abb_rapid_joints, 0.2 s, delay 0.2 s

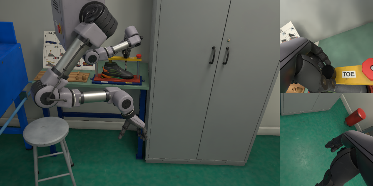R joints -50 6 130 0 -60 0, 143 -299 883, -28 -9 -96, 96 6 -29, 96, tips 15 -12 123, 26 105 124, 5 106 125, -16 106 122, -40 102 103. L joints 8 7 99 -31 -105 82, 425 416 990, 0 0 -100, 3 -100 0, 32, tips 15 -25 124, 23 -71 125, 5 -72 125, -11 -40 66, -27 -38 59. Torso joints 599. Base. Camera -258 -1154 1691, 39 76 -51, 90 -43 4
T_ROB_R: MoveAbsJ [-50.4,6.1,130.3,0.0,-59.6,0.0], vmax, fine, tool0;
T_ROB_R: g_MoveTo 96.0;
T_ROB_R: Set_thumb [15.0,-12.1,123.1];
T_ROB_R: Set_index [25.9,105.4,124.4];
T_ROB_R: Set_middle [5.0,106.3,125.3];
T_ROB_R: Set_ring [-16.1,106.2,121.7];
T_ROB_R: Set_little [-39.7,102.0,103.2];
T_ROB_L: MoveAbsJ [8.2,6.8,98.6,-31.3,-104.9,81.9], vmax, fine, tool0;
T_ROB_L: g_MoveTo 32.1;
T_ROB_L: Set_thumb [15.2,-24.7,124.5];
T_ROB_L: Set_index [22.7,-71.3,125.4];
T_ROB_L: Set_middle [5.0,-72.2,125.2];
T_ROB_L: Set_ring [-11.3,-40.2,65.9];
T_ROB_L: Set_little [-27.0,-37.6,59.0];
Set_torso [599.4];
Set_base [0.0,0.0,0.0];

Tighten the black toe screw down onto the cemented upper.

T_ROB_R: MoveAbsJ [-50.4,6.0,130.3,0.0,-59.6,-0.1], vmax, fine, tool0;
T_ROB_R: Set_thumb [15.0,-12.0,123.1];
T_ROB_L: MoveAbsJ [-1.2,12.0,109.7,-20.3,-90.2,59.4], vmax, fine, tool0;
T_ROB_L: g_MoveTo 13.1;
T_ROB_L: Set_thumb [16.6,-48.8,116.8];
T_ROB_L: Set_index [21.6,-57.6,122.2];
T_ROB_L: Set_middle [5.0,-58.7,121.1];
T_ROB_L: Set_ring [-11.4,-40.2,60.6];
T_ROB_L: Set_little [-27.1,-37.6,55.7];
Set_base [0.1,0.0,0.0];
